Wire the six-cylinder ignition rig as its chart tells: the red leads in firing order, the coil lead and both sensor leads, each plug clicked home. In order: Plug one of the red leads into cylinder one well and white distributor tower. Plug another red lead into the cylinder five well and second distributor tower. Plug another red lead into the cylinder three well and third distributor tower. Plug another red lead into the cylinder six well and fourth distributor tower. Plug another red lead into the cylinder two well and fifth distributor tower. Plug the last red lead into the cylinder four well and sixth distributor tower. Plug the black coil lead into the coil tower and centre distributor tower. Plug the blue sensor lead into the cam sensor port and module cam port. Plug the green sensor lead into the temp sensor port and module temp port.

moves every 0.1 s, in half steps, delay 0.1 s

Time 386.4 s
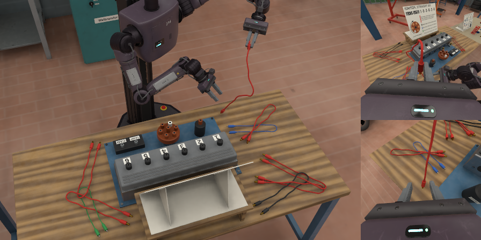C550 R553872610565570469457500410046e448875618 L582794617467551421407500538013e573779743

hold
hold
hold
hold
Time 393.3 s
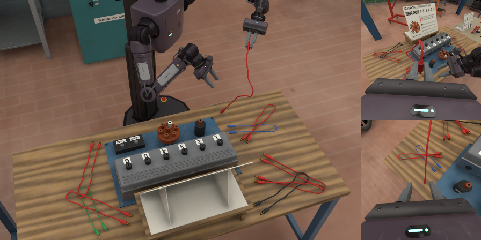C550 R546847610561577480456511411046e460870617 L582794617468551420408501538013e576773746

R501490492481488504500
R505484489472482505500
R507480485463476506500
R510476483454472508500
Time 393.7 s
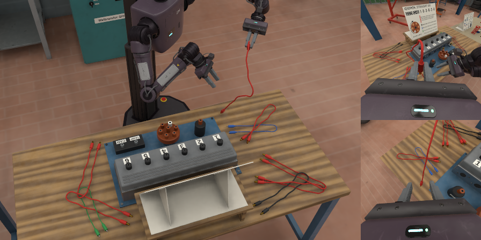C550 R548844607561574472469490406046e461869615 L582794617468551420408501538013e576773746

R512472482446468511500
R515466480442464514500
R519462482434460517500
R521458485427456522500
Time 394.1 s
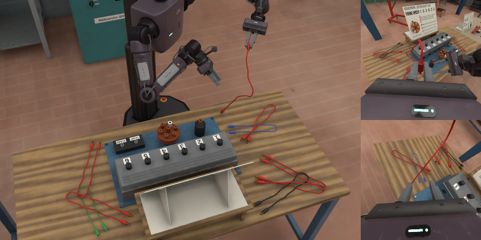C550 R551838603562567459493453412046e460865610 L582794617468551420408501538013e576773746

R522454490420454525500
R525452494415452528500
R529452499411450533500
R531452505406450537500
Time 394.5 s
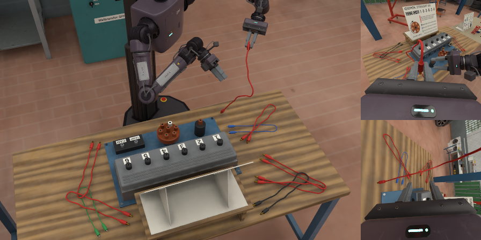C550 R557828600568549445532414461046e459860603 L582794617468551420408501538013e576773746

R532456514402448542500
R532462521399448544500
R532472529396450546500
R531480534392452548500
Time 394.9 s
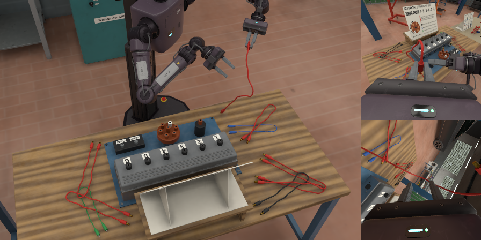C550 R564820603577530444559432544046e457853596 L582794617468551420408501538013e576773746

R529492538392452551500
R526504538393452553500e486472480
R521518537393452553500e482476485
R514532537395454552500e480470482
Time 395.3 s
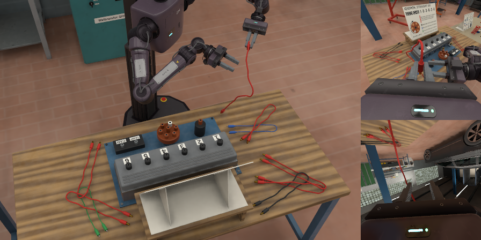C550 R571819611587519454543515589046e453844590 L582794617468551420408501538013e576773746

R507542531395454552500e480466482
R500550524399454551500e479466483
R491558519405456552500
R484566511409456551500
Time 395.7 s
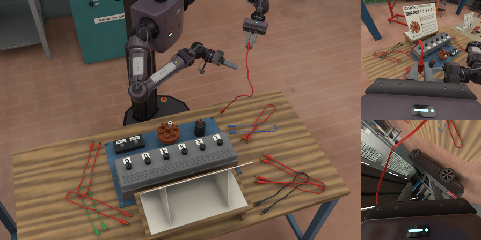C550 R571831617592527471489588546046e449836586 L582794617468551420408501538013e576773746

R476568504417454548500
R469568497423456547500
R464566494429458545500
R460564489435458543500
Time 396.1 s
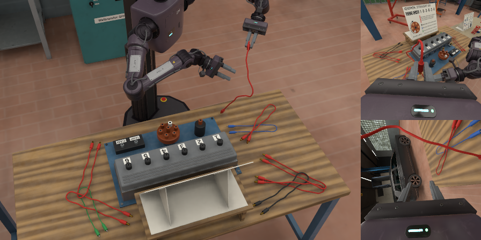C550 R565846617587545480451585479046e443828583 L581794616468551420408501538013e576773746

R457560484443460540500
R453554482450464537500
R453548482458466534500
R455542485464470532500
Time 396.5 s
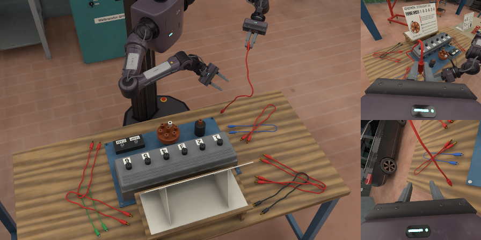C550 R557858613578560483444556440046e438823583 L582794616468551420408501538013e576773746

R458534485471474528500
R462528485476476524500
R469522487482480520500
R475516493486486515500
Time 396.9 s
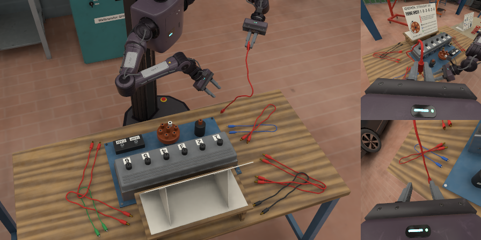C550 R547866609567572484450528418046e436821582 L581794616468551421408501538013e576773746

R482510495490492510500
R490504500496496505500
R496502501500498503500
hold
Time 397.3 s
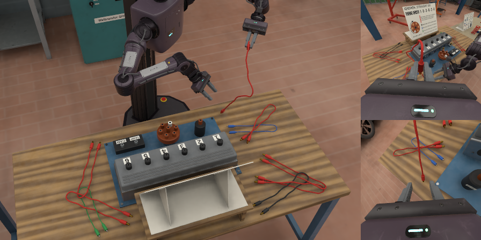C550 R545868608564575483452522415046e435820582 L581794616468551421408501538013e576773746

R500498503
hold
R501500504
R506512501
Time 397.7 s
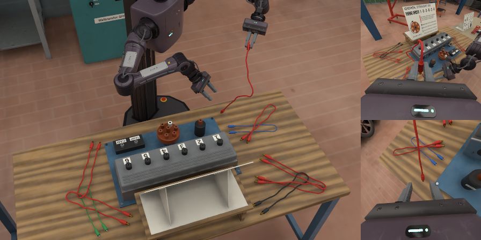C550 R545868608564575483452522415046e435820582 L581794616468551421408501538013e576773746

R510528500499500498500
R514540500
R516546499
R513540498497502500500
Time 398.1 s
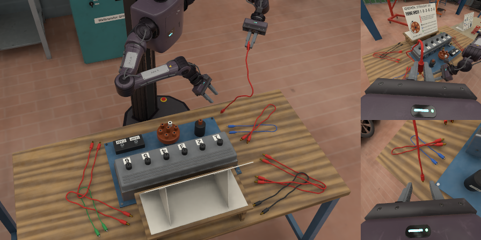C550 R548875607565574483453522415046e436824583 L581794616468551421408501538013e576773746

R510530500
R506516501499500498500
hold
hold
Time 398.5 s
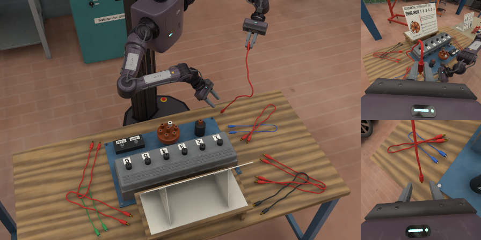C550 R550881607565574482452521415046e436826583 L582794616468551421408501538013e576773746

hold
hold
R506504501
R512514499500498500500
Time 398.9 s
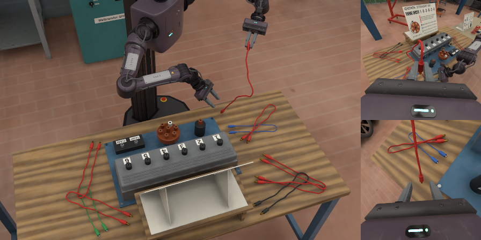C550 R550881607565574482452521415046e437826584 L582794616468551420408501538013e576773746

R521526495e520510501
R530532494
R530530494500498500500
R525528497
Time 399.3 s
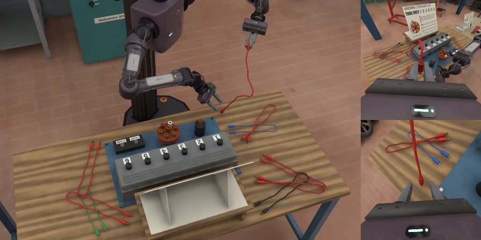C550 R556888605565574483453521414046e441829584 L582794616468551421408501538013e576773746

R522524497
R518520497
R513514498
R507510500
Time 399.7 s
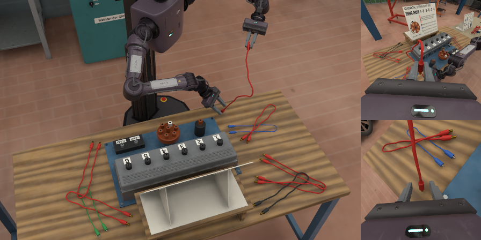C550 R560892604565574483454521414046e444832585 L582794616468551421408501538013e576773746

R503504500
hold
hold
R500496503500500500460
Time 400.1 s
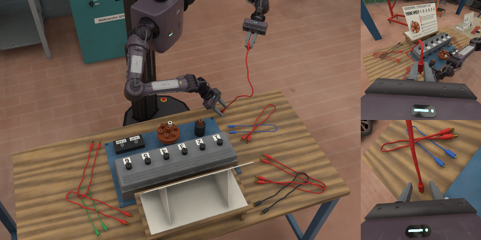C550 R561893604565574483454521414046e445833585 L581794616468551421408501538013e576773746

R500498503500500500460
R500498503500500500460
R498498501500500500460
R498498501500500500471
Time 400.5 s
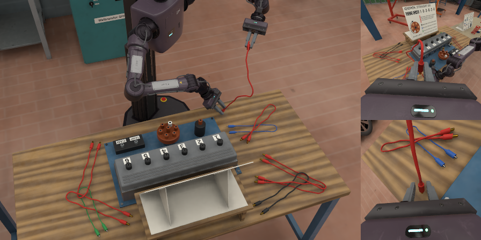C550 R561893604565574483454521414015e445833585 L582794616468551420408501538013e576773746

hold
R500498503
hold
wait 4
R498488501 L504510509502502499500
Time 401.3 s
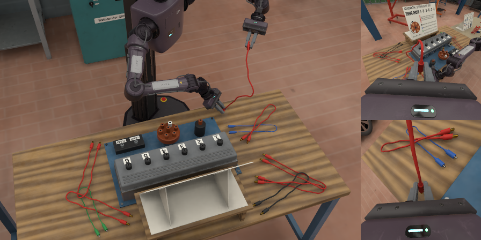C550 R561893604565574484454521414014e445833585 L582794616468551421408501538013e576773746

R498476501 L511526516505506497500
R495458503500496500500 L523544523508512497500
R491438504499490498500 L532562531510518498500
R479418508494478499500 L542580539511524495500
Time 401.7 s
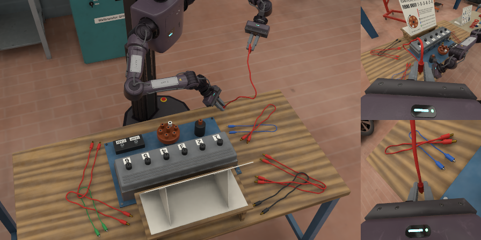C550 R559882604566574487459521411014e443829584 L588806622461558428412500548013e576774745

R465402512493466500500 L547586543509528496500
R449394514492452499500 L546578541506526498500
R435392516489440498500 L538566534502522499500
R426390520487434499500 L526546526499518498500
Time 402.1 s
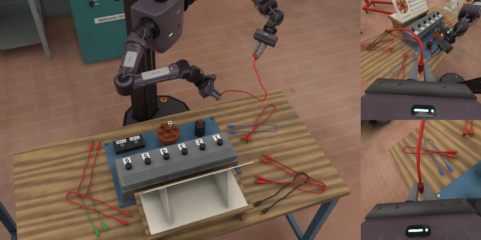C550 R548859607568573507496514401013e430816583 L597823629449561439423500564013e578778739

R419392520487434499500 L515528519499512498500
R415394518489434498500 L507514510
R414398516489436495500
R422408513489444495500
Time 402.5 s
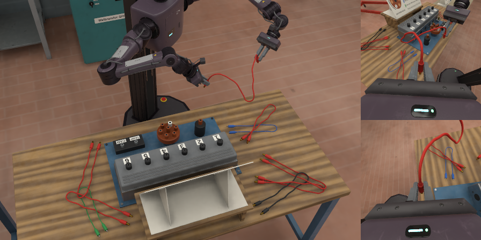C550 R529837610561573531542504409014e415805588 L599825631447561441425500567013e578780737

R433422513492452496500
R452444509496464498500
R469464505497476500500
R485482506
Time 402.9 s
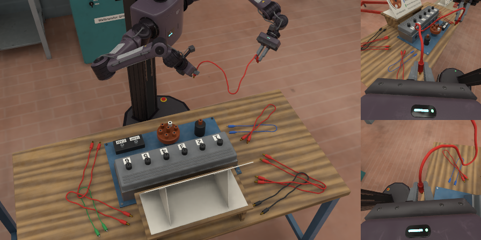C550 R520826611553574542561500421014e412803590 L599825631447561441425500566013e578780737

hold
R498498504
hold
hold
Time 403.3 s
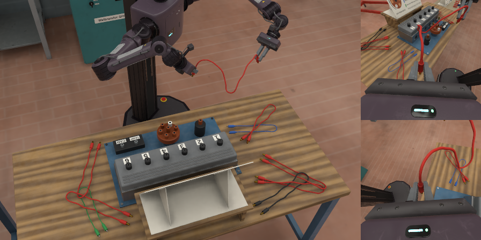C550 R520826611553574542562500421014e412803590 L599825631447561441425500566013e578780737

hold
L501498504
L502500506
L500500507
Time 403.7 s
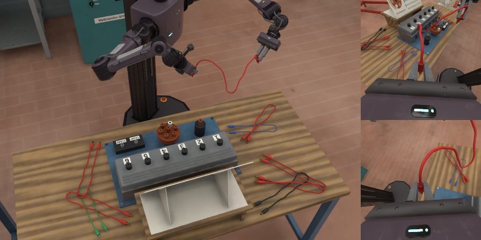C550 R520826611553574542562500421014e412803590 L599826631447561441425500566013e578780737

hold
hold
hold
B501500498
B505501490
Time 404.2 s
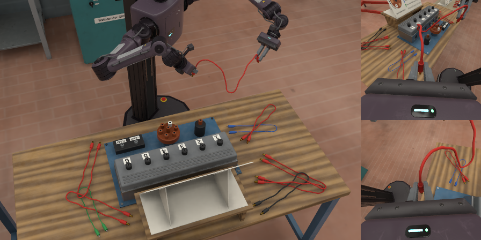C550 R519826611553574542561500421014e412803590 L599826631447561441425500567013e578780737

R500498503 B511503478
B518504466
B523504455
B528505445
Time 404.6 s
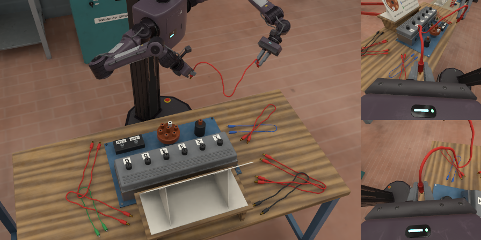C550 R516826604557574536553500415014e408803592 L598826616442561446432500573013e587780723

B532506437
B535506432
B537506427
B538506425
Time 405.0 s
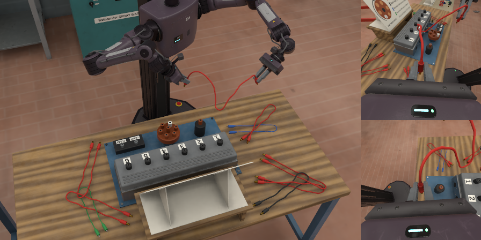C550 R505826587564574522532500405013e398803600 L587826580431561461452500587013e600780691

B538506425
B537506427
B536506430
B533506437
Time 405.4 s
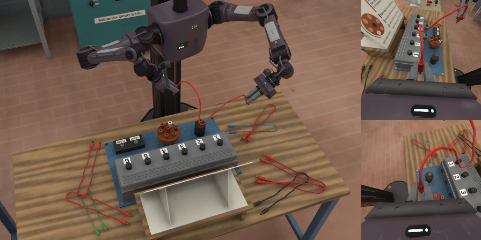C550 R492826574567574507510500401013e390803611 L570826549424561478472500596013e608780654

B528505444
B523504453
B518504464
B512503476
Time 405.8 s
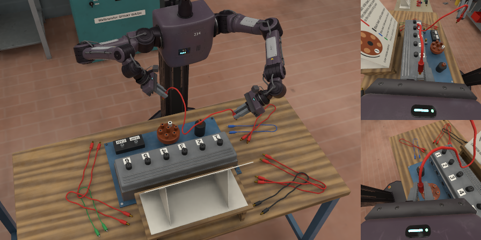C550 R482826568568574498497500400013e386803620 L556826532422561488485500599013e608780630

B506501488
hold
hold
hold
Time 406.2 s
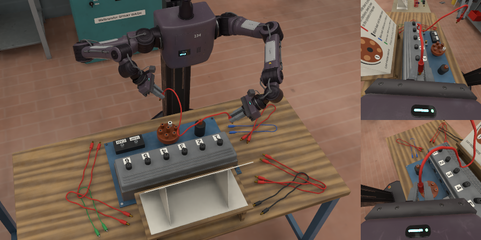C550 R481826568568574497496500400013e385803620 L555825531421561489486500599013e608780626

hold
hold
hold
hold
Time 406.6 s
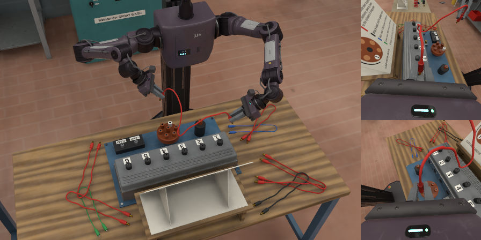C550 R481826567568574498496500400013e386803620 L555826531421561489486500599013e607780626

hold
R503508505499496498500 L498510504
R507522503500492497500 L492524503500500503500
R510542500502484499500 L486540500499500508500
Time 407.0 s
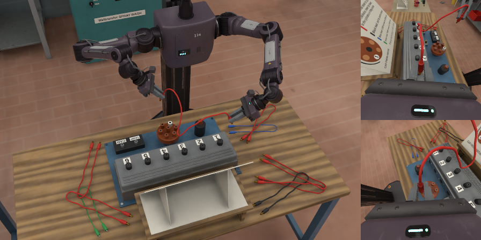C550 R482830567569573501501501400013e385803620 L554829531420560489486500599013e608781626

R514558500502478499500 L483550500499500516500
R518570502501474492500 L482556498497500527500
R519572503503472483500 L480552499494500536500
R519564503504474471500 L484544501495500538500
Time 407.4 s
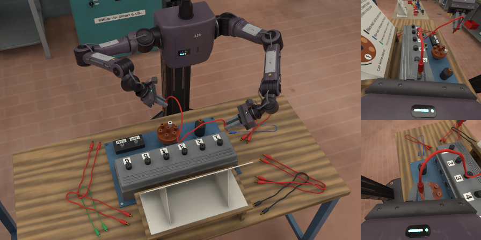C550 R486845567573566517521502402013e387806616 L549841530410541488486500599013e612796624

R518554505505480462500 L487538502495500535500
R513546505506488464500 L490536502496500525500
R511542505507494471500 L492536503496500512500
R511542505503496481500 L492530503
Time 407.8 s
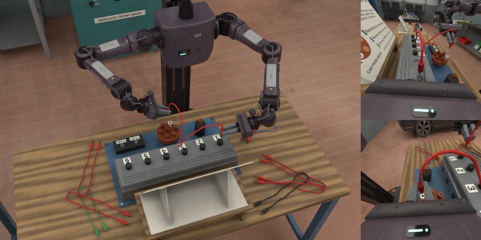C550 R489855567584547527530500405013e387809616 L547849530405527487487500599013e612810624

R509540506 L497520502
R506530505 L500508503
R505518504500500500500
hold
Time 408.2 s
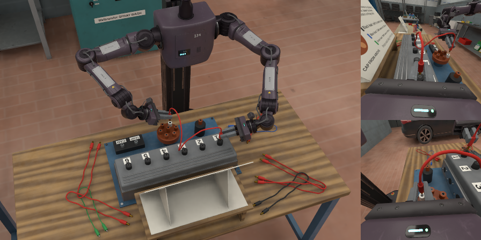C550 R490862568586543528531500405013e388811614 L546852530405527487486501599013e611811623

hold
hold
hold
hold
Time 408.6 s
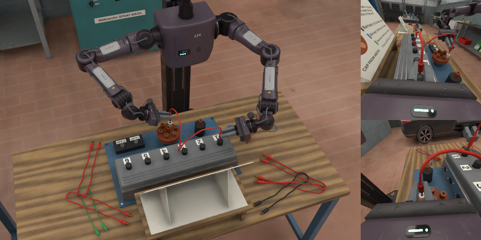C550 R490862568586543528531500405013e388811614 L546852530405527487486500599013e611811623

R502498503
hold
hold
hold
L502504503
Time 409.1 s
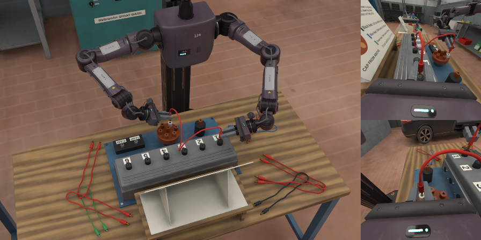C550 R490862568586543528531500405013e388811614 L546852530405527487486500599013e611811623

L502508503
L502512503501500502500
L502516503
L501518504
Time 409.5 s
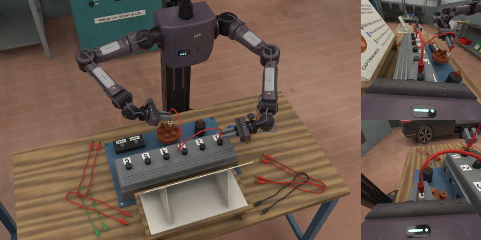C550 R490862568586543528531500405013e388811614 L547855530404526487487500599013e611813623

L501520504
L500528503
L498532501
L500526503
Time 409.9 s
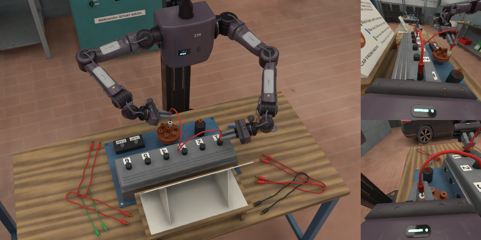C550 R490862568586543528531500405013e388811614 L547858530404525487487500599013e609815622

L500526503
L500524503
L500522503502498496500
L500518503
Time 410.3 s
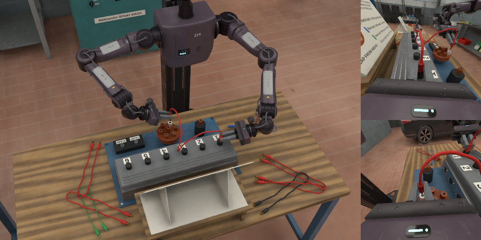C550 R490862568586543528531500405013e388812614 L547859530404525487487501599013e609816622

L500512503
R501498502 L500504503
L500500503
L500498503
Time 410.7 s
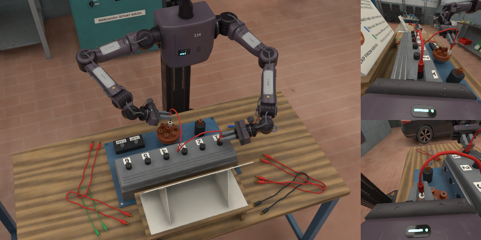C550 R490862568586543528531500405013e388812614 L547859530404526487486500599013e610815623

hold
L500502503
L500504503
hold
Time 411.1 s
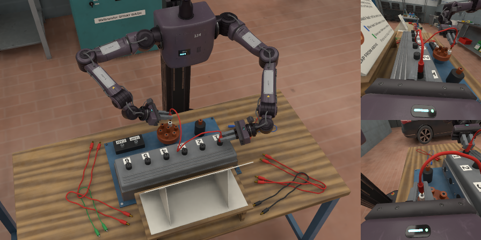C550 R490862568586543528531500405013e388811614 L547859530405527487486500599013e610814623

L500506503
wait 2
R501504502
R501510502
R501512502498500501500
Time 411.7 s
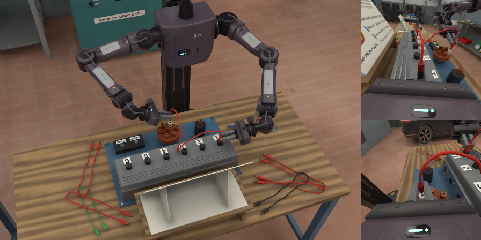C550 R490863568586543528531500405013e388812614 L547859530404526487486500599013e610815623

R501510502
hold
hold
hold
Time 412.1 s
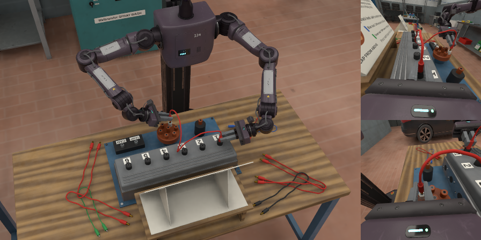C550 R490865568586544528531500405013e388812614 L547859530404526487486500599013e610815623

L501498502500500500500
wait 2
R501498504
L501498504
hold
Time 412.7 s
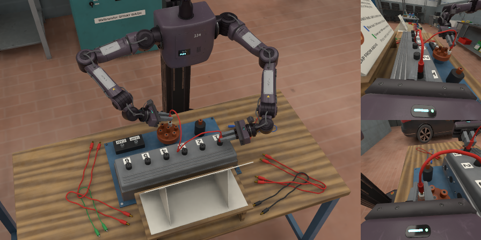C550 R490865568586544527531500405013e388812614 L547859530404527487486500599013e610814623

hold
hold
L501498504500500500514
R500500503 L501498504500500500509
R500504503
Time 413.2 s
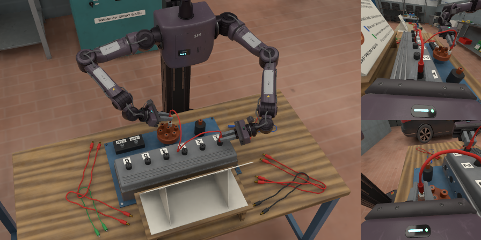C550 R490865568586544528531500405013e388812614 L547859530405527487486500599017e610814623

R501508502 L502498503
R501514502 L507498503
R501518502 L513496505
R501522502 L532490507
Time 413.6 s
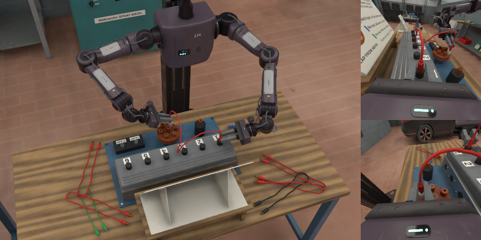C550 R490868568586543528531500405013e389813613 L549858530405527487486500599022e611814623

R501522502 L548482510
R502524503 L561480511
R502524503 L563482510
L552486508
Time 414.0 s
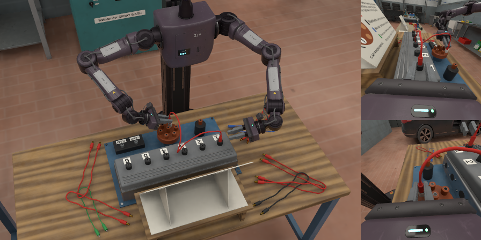C550 R490869568586543528531499405013e389814613 L561854532405527487486500599022e614812626

R501522502502502503500 L538492505
R501516502 L519498503
R502510503
R502504503
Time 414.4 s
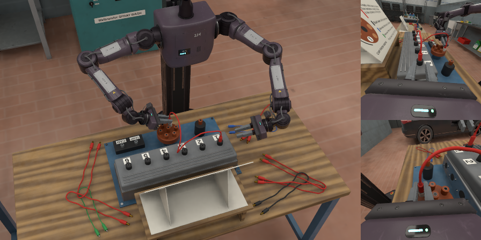C550 R490869568586543528531500405013e389814613 L565854533405527487486500599022e615812626

R502498503
hold
R502498503498500501500 L501496504
R502500503
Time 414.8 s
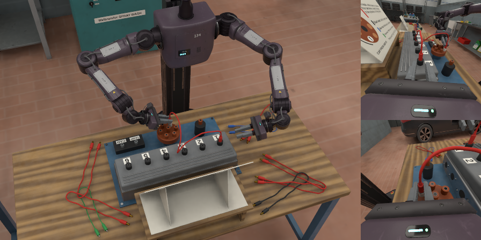C550 R490869568586544528531500405013e389814613 L565854533405527487486500599022e615811627

R502504503
hold
hold
L501500502
hold
